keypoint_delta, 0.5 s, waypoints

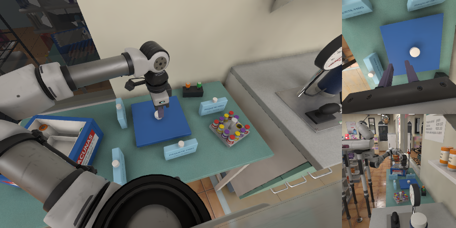R -44 442 363, 1 100 0, -30 0 95, 31. Base. Head -16 52. Camera 598, 0 79 62, 100 0 0

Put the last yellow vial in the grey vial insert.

R301500463505500488497500513 B500500500
